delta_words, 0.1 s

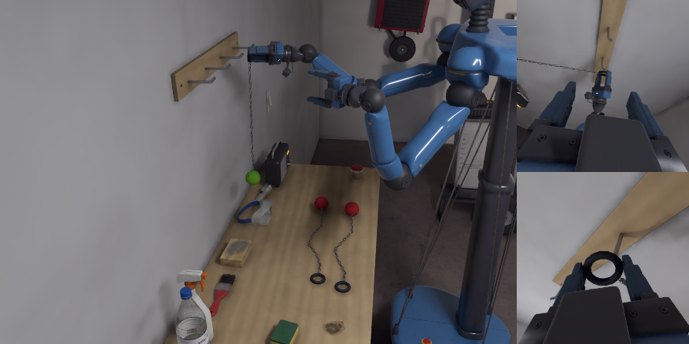R -53 418 1874, -99 -7 -11, -13 61 78, 59. L 152 458 1541, -74 -5 67, 6 -100 -1, 80. Camera 1180, -3 44 90, 100 6 0

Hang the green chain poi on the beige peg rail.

R left 20 away 6 tipaway 0 close 10 L away 1
